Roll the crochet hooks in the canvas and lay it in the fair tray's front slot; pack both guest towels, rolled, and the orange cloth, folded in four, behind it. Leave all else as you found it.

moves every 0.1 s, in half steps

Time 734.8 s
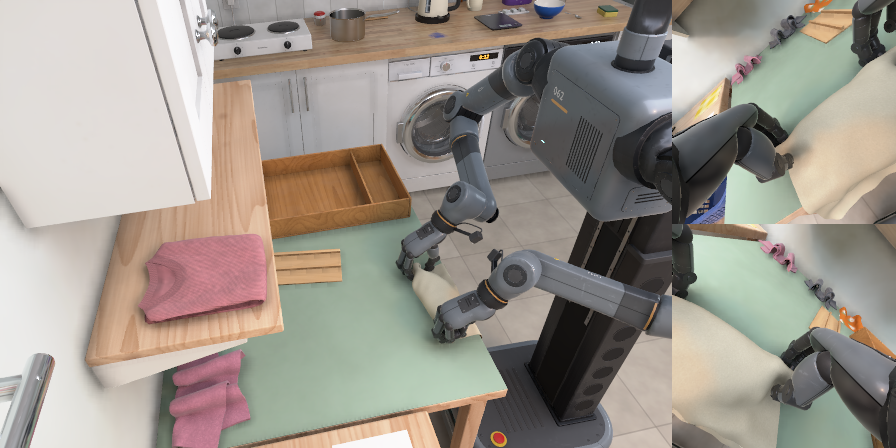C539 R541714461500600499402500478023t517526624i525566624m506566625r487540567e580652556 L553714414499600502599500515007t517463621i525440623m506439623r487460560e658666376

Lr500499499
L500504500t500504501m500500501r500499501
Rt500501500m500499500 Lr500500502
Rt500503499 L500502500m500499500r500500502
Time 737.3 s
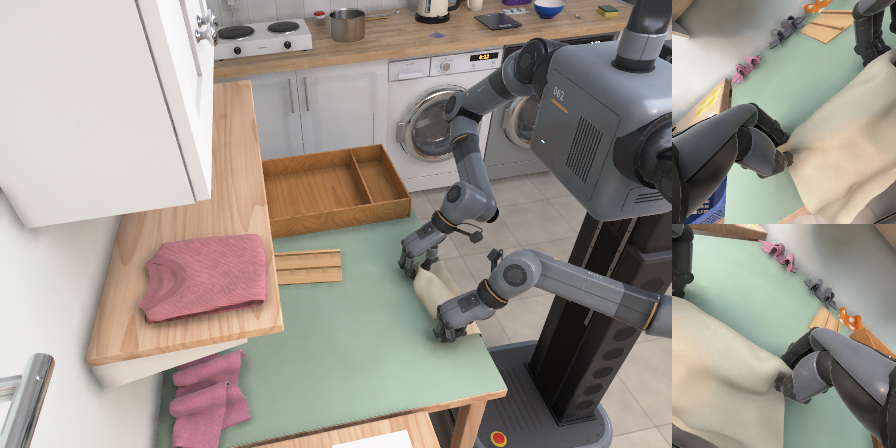C539 R541714461500600499402500478003t517539622i525559624m506557624r486543557e581652556 L553714414499600502599500515000t517459622i524444624m506443624r487458558e658666376

Rt502520491i499489496m500490495 L500502502t502482492i499510496m500509495r500501500
Rm500490495 Lt502480491i499511496m500510495r500499499
R500500500r500500499 Lt503480491
Rt503520492i499488496 Lr500499499
R500502500 Li499512496
Rm500489495
Li499512495
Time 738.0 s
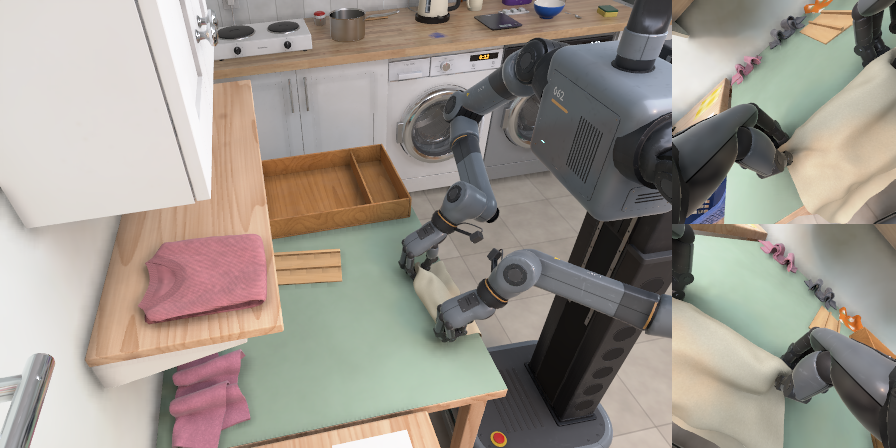C539 R541714461500600499402500478002t517540622i525559624m506557624r486543556e581652556 L553714415499600502599500515000t517459622i524444624m506445623r486457557e658666376

Rt503521491 Lt503479491m500510496
Ri499487495
hold
Li499512495
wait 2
L498502498
R498502498 L496500498
R494502499 L494500499
R492500499 L490500499
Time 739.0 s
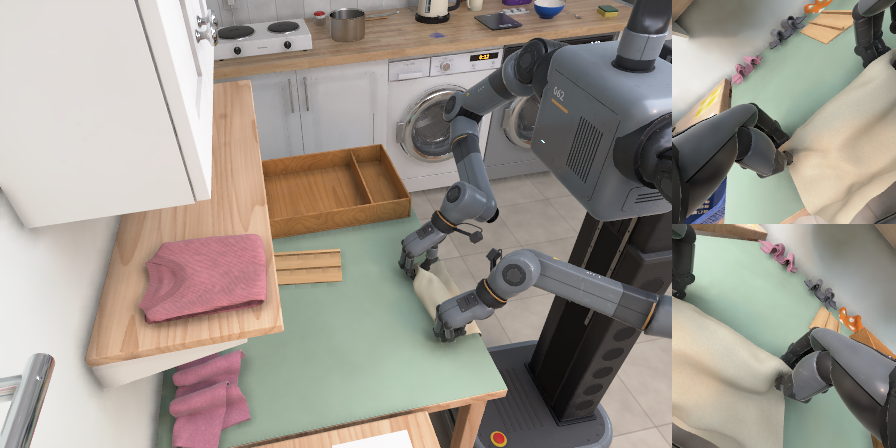C539 R541714461500600499402500478002t517540622i525559624m506557624r486543556e580652555 L553714415499600502599500515000t517459622i524444624m506446624r486457557e657666376

R490498497 L488498497
R488498497 L486496497
R486496497 L484494498
R484494498 L481492496
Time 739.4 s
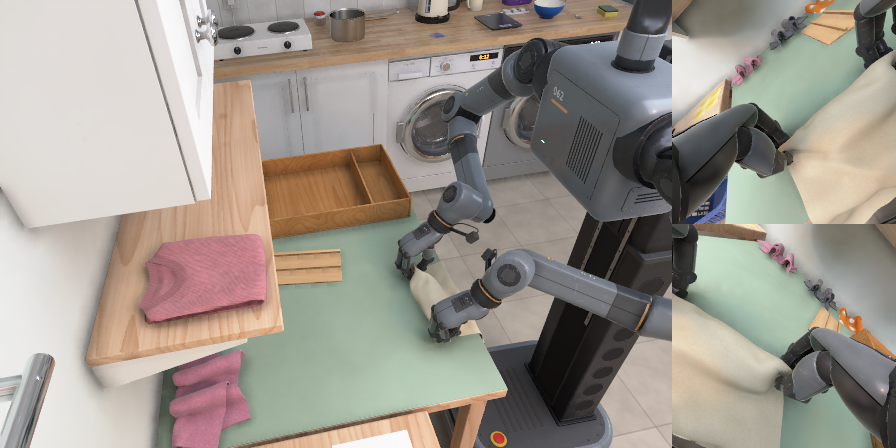C539 R539713460500600499402500478002t517540622i525559624m506557624r486543556e579652555 L550713414500600502599500515000t517459622i524444624m506446623r486457557e655667376

R483492496 L479492496
R483490496 L479490496t503479491i499513495
R481490496 L479490496
R482488498 L479488496
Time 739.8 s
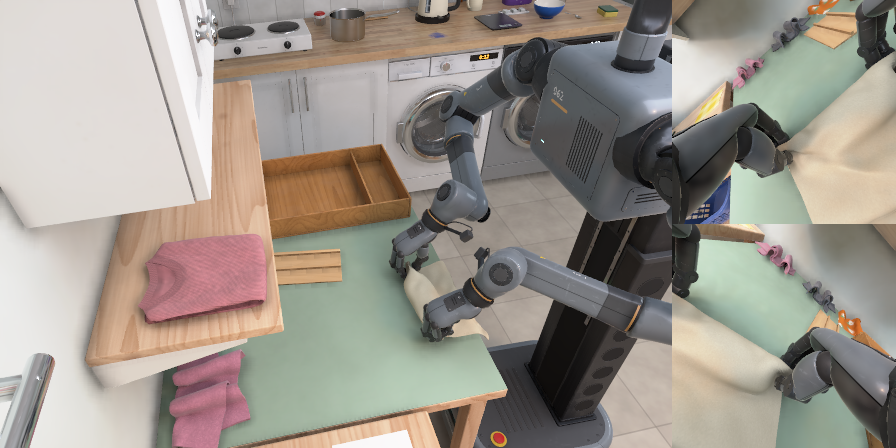C539 R535711460500600499402500478002t517540622i525559624m506557624r486543556e577651554 L545711413500600502599500515000t517458622i524444624m506446623r486457557e651668376

R482486498 L479486496
R483486496 L479486496m500509495
R483486496 L479486496
R486486497 L483486496
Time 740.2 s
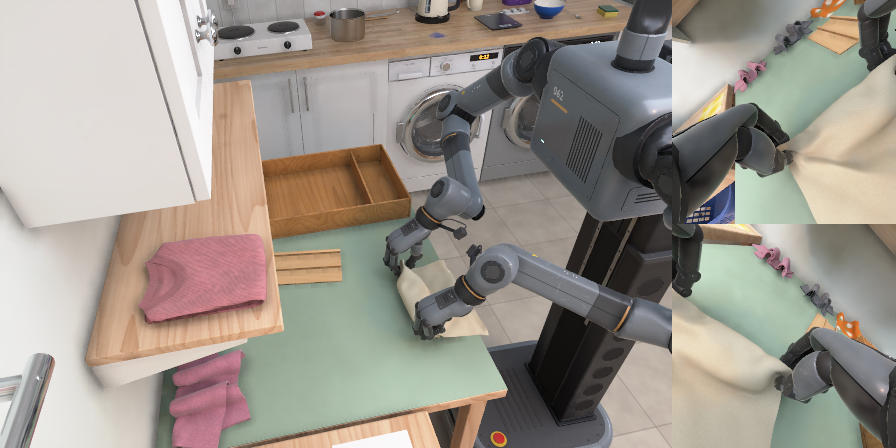C539 R531708459500600499402500478002t517540622i525559624m506556624r486543556e575651553 L540708412499600502599500515000t517458622i524444625m506446623r486457557e646670376

R488488497 L486488497
R490490497 L488488497
R492492499e490492499 L492492497
R494494499 L494494499
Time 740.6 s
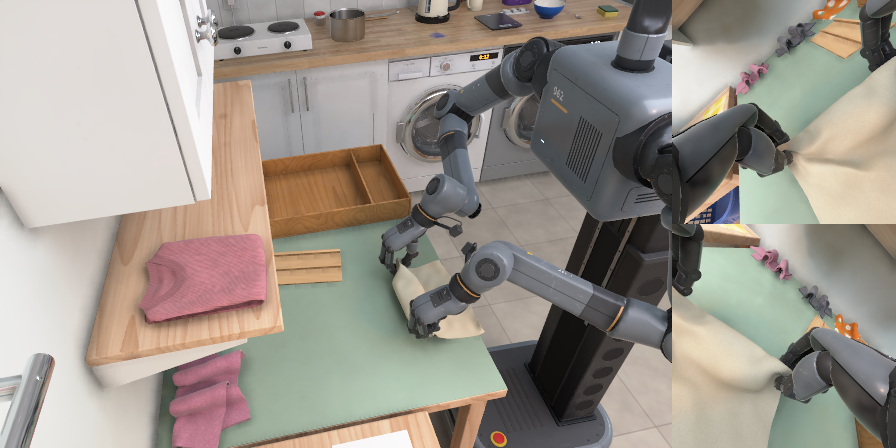C539 R529706458500600499402500478002t517540622i525559624m506556624r486543556e573650553 L538706412499600502599500515000t517458622i524444625m506447623r486457557e643670376

L496496500
R500498500
hold
hold
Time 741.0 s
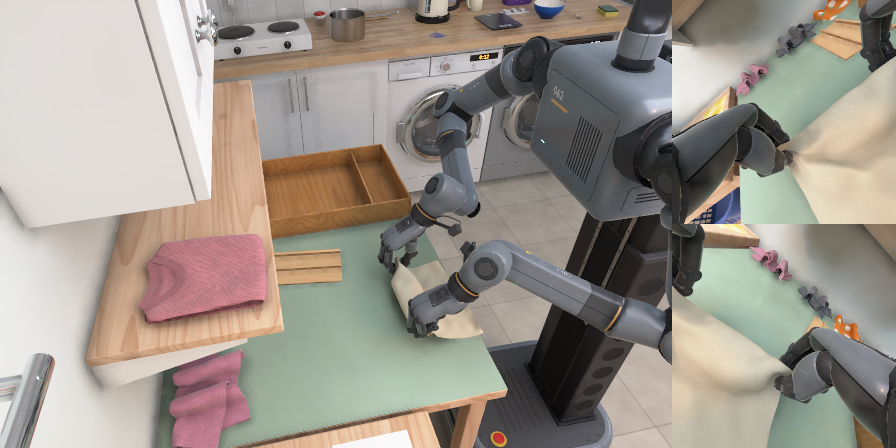C539 R528706458500600499402500478002t517540622i525559624m506556624r486543556e573649553 L537706412499600502599500515000t517458622i524444625m506447623r486457557e643670376

hold
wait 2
R498496500 L500496500
R498490500 L498490498
R496484500 L496484498
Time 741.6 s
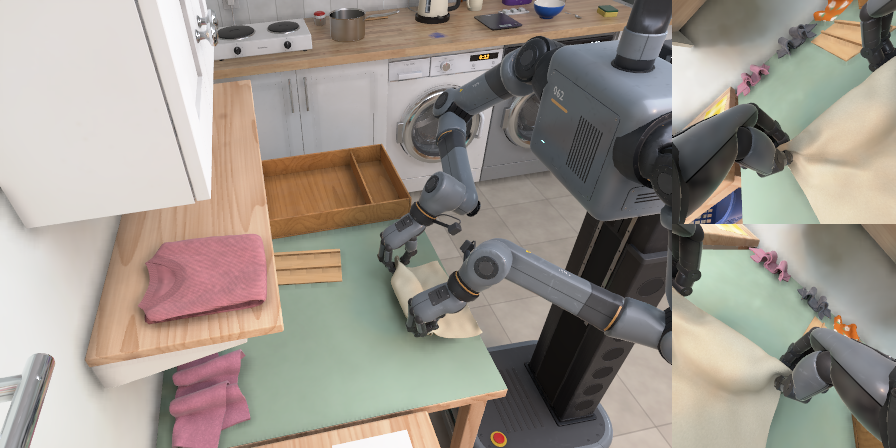C539 R528704458500600499402500478002t517540622i525559624m506556624r486543556e573649553 L537704411499600502599500515000t517458622i524444625m506447623r486457557e642670376

R494480499 L494482499
R494478499 L494480499
R494480501 L494478499
R496480500 L496480498
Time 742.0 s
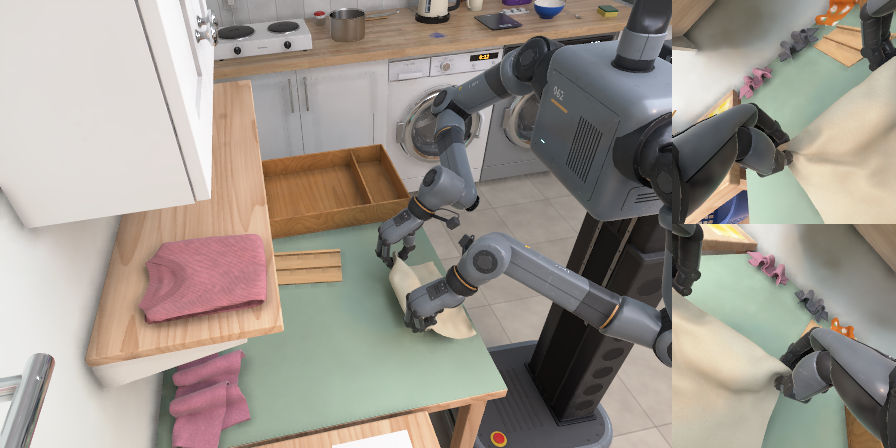C539 R526700458500600499402500478002t517540622i525559624m506556624r486543556e572648553 L536700411499600502599500515000t517458622i524444625m506447623r486457557e640671376

R496480498 L496480498
R496484498 L496484498
R496488500 L498488498
hold
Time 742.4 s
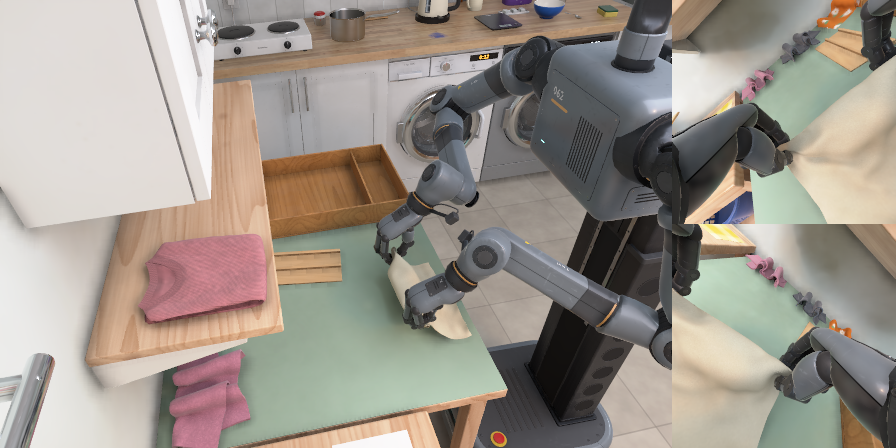C539 R526697458500600499402500478002t517540622i525559624m506556624r486543556e571647553 L535697411499600502599500515000t517458622i524444625m506447623r486457557e639671376

hold
L500500500
hold
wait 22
R498494500 L498494500
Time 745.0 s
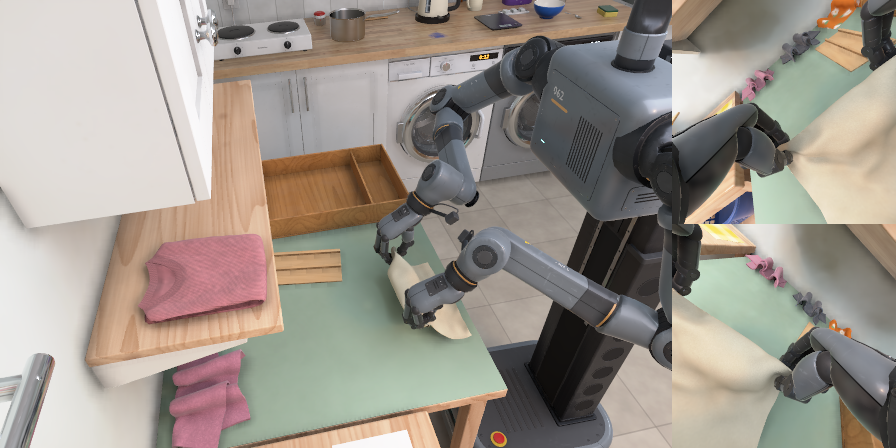C539 R526697458500600499402500478002t517540622i525559624m506556624r486543556e571647553 L535697411500600502599500515000t517458622i524444625m506447623r486457557e639671376

R496488498 L496488498
R494482499 L494484499
R494478499 L494480499
R492472499e486488501 L492472499
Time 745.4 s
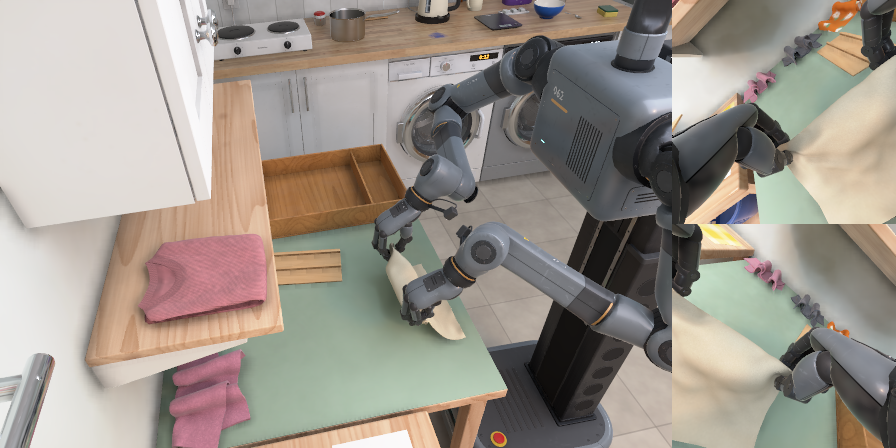C539 R524693458500600499402500478002t517540622i525559624m506556624r486543556e569646553 L533693411499600502599500515000t517458622i524444625m506447623r486457557e636671376

R490466497e484486500 L490466497e473500495
R486462497e484486498 L486460497e469500495
R486458497e484486498 L484456498e466500500
R484454498 L486456497
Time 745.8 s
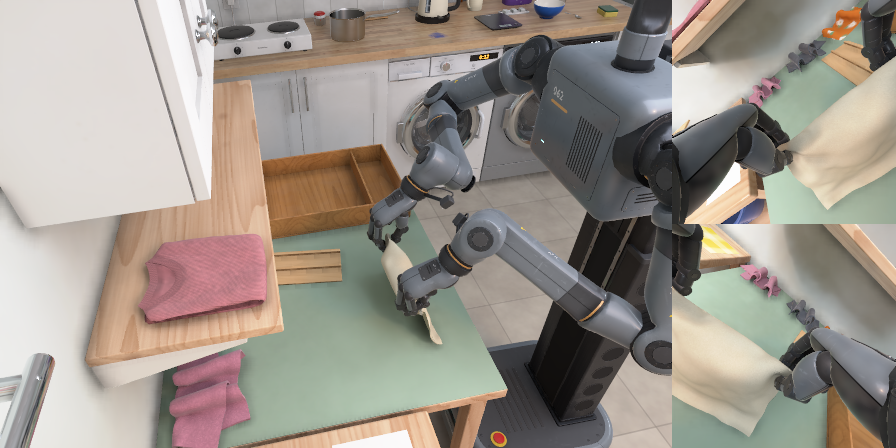C539 R521684457500600499402500478002t517540622i525559624m506556624r486543556e566643553 L530684410499600502599500515000t517458622i524444625m506447623r486457557e630671376

R484454498 L486456497
R486454497 L483454496
R485454495 L483454496
R483454496 L485454495
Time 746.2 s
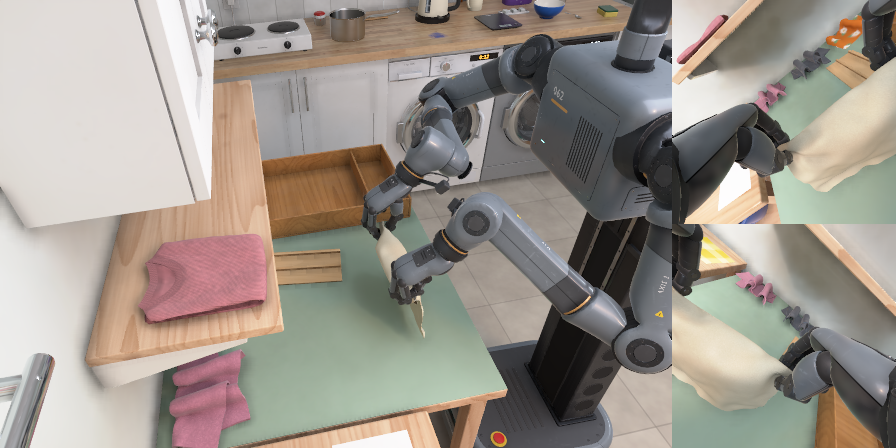C539 R518674457500600499402500478002t517540622i525559624m506556624r486543556e562640551 L527674409499600502599500515000t517458622i524444625m506447623r486457557e622671376

R484454498 L486456497
R488460497 L486460497
R490464497e483484494 L488464499
R490470497e486484497 L490470499
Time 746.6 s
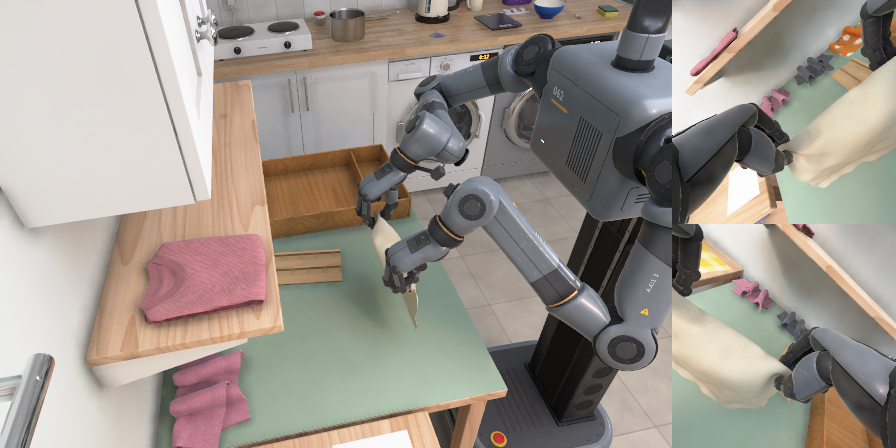C539 R515666456500600499402500478002t517540622i525559624m506556624r486543556e559637550 L524666409499600502599500515000t517458622i524444625m506447623r486457557e614670377

R492476499 L492476499
R494482501 L496482498
R496486500498500500500 L498488498
R500492500
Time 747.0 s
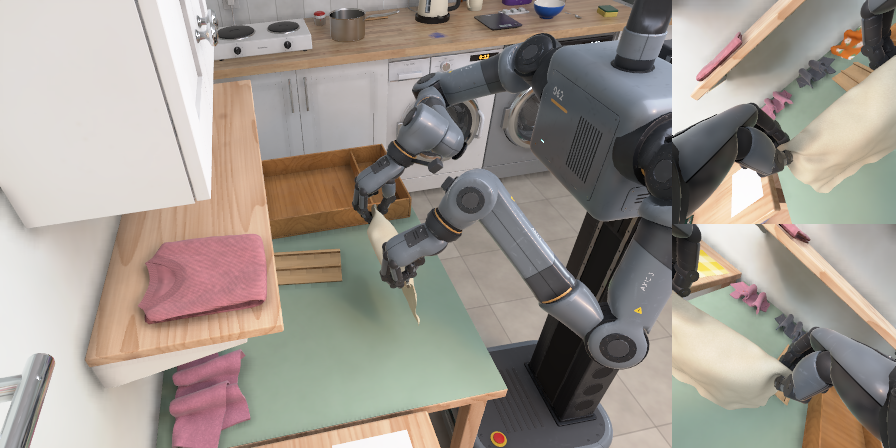C539 R514662456500600498402500478002t517540622i525559624m506556624r486543556e557636549 L523662409499600502599500515000t517458622i524444625m506447623r486457557e610669378

L500498500
hold
hold
hold
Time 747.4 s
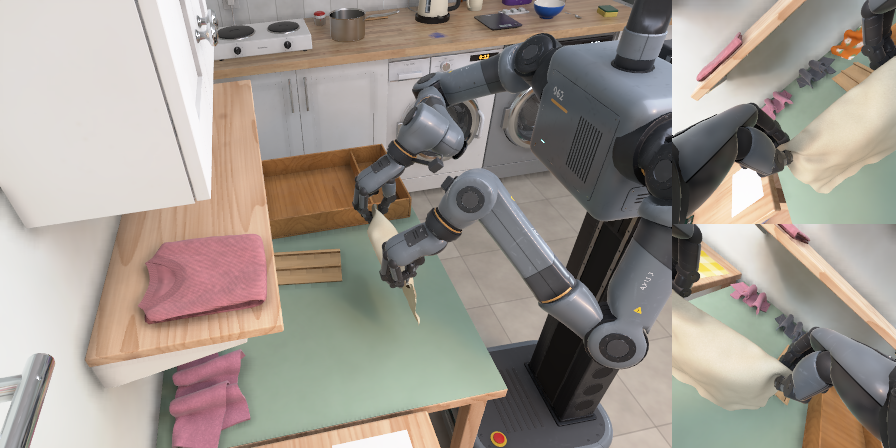C539 R514662456500600498402500478002t517540622i525559624m506556624r486543556e557636549 L523662409499600502599500515000t517458622i524444625m506447623r486457557e610669378

hold
hold
B500500499
B500500498
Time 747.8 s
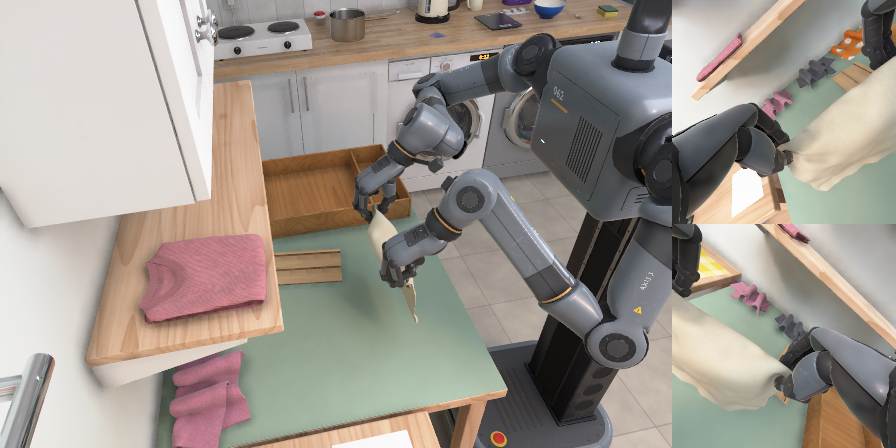C539 R514662456500600498402500478002t517540622i525559624m506556624r486543556e557636549 L523662409499600502599500515000t517458622i524444625m506447623r486457557e610669378

B500500497
B500500496
B500500495
B500500495
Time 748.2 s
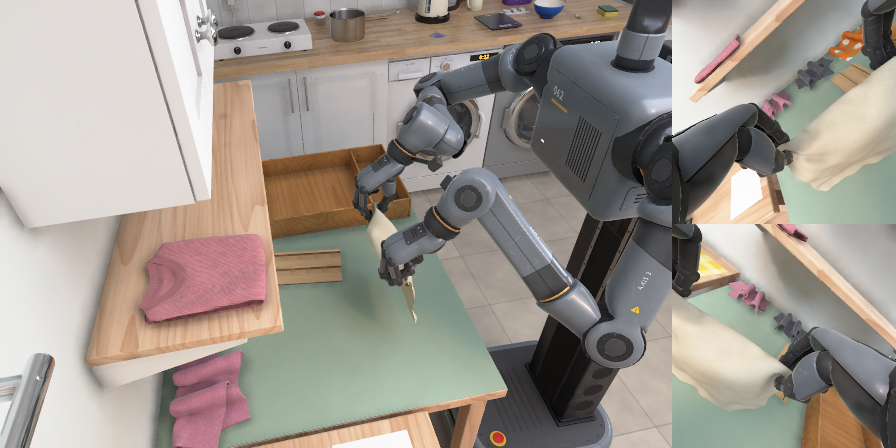C539 R514662457500600498402500479002t517540622i525559624m506556624r486543556e558636550 L522662410499600502599500514000t517458622i524444625m506447623r486457557e609669378

B500500495
B500500495
B500500494
B500500494
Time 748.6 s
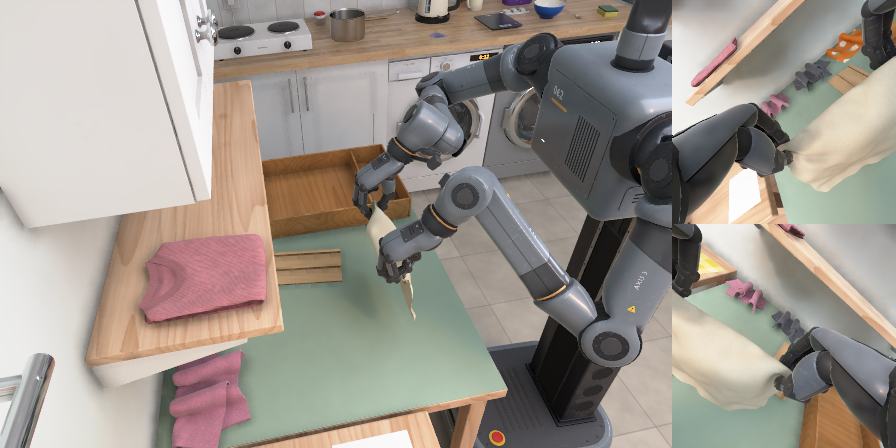C539 R514662459500600498402500481002t517540622i525559624m506556624r486543556e559636551 L521662412499600502599500513000t517458622i524444625m506447623r486457557e608669378

B500500493
B500500493
B500500492
B500500492
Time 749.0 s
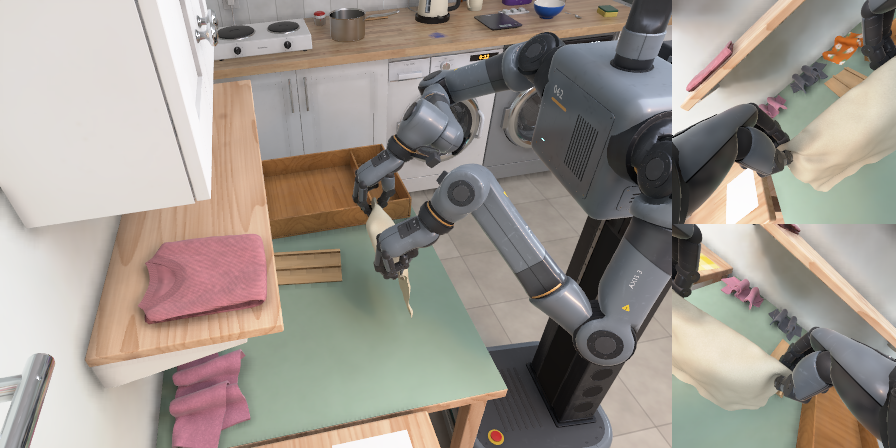C539 R514662462500600498401500483002t517540622i525559624m506556624r486543556e561636553 L520662414499600502599500510000t517458622i524444625m506447623r486457557e606669379

B500500492
B500500492
B500500492
B500500491
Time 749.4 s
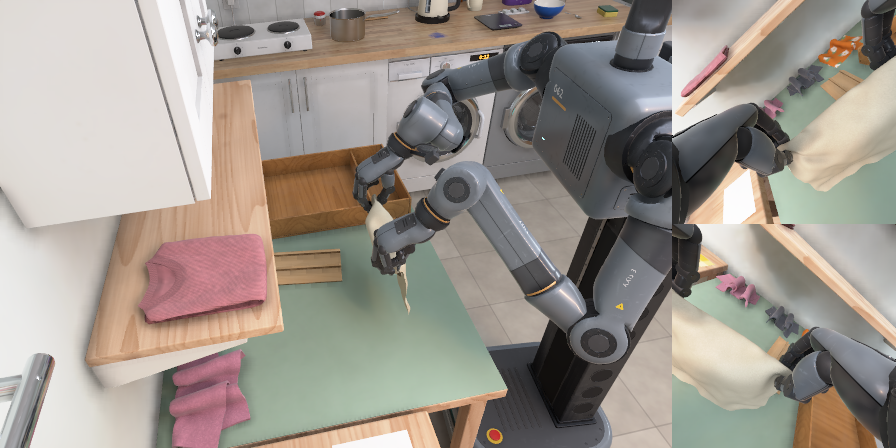C539 R514662465500600498401500485002t517540622i525559624m506556624r486543556e564636555 L519662417500600502600500508000t517458622i524444625m506447623r486457557e604669380

B500500491
B500500491
B500500491
B500500491
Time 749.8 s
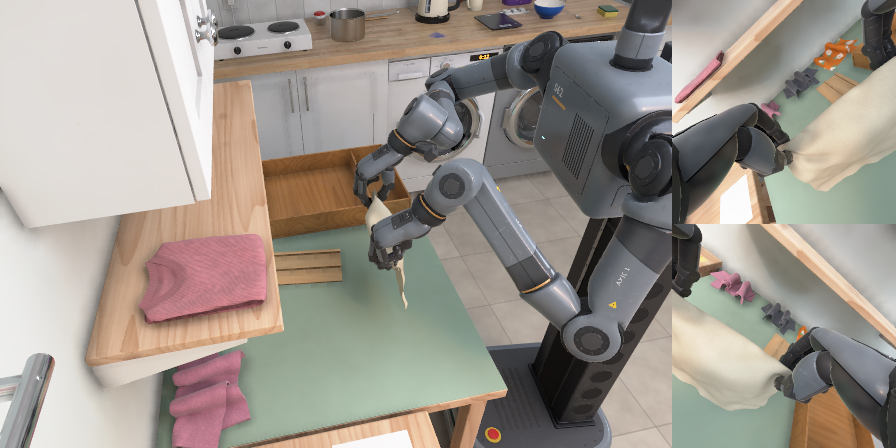C539 R514662469500600498401500488002t517539622i525559624m506556624r486543556e566636557 L518662421500600502600500505000t517458622i524444625m506447623r486457557e602669381

B500500491
B500500492
B500500492
B500500492
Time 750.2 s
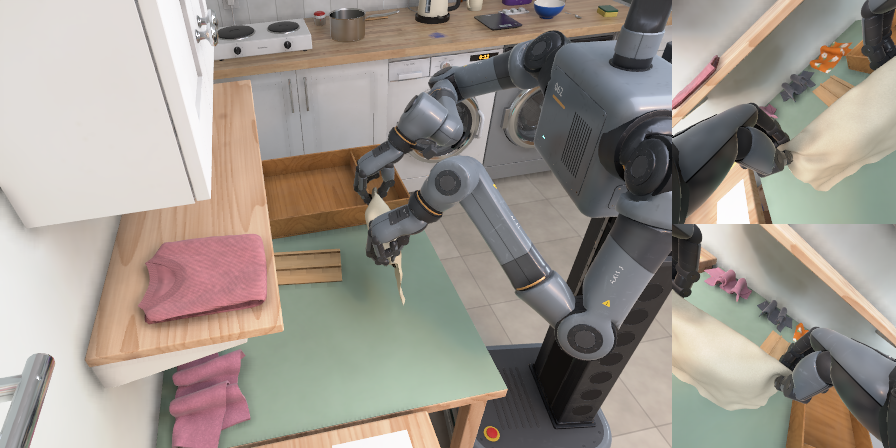C539 R514662472500600498400500491002t517539622i525559624m506556624r486543556e569636559 L517662424500600502600500503000t517458622i524444625m506447623r486457557e600669382

B500500492
B500500492
B500500492
B500500493
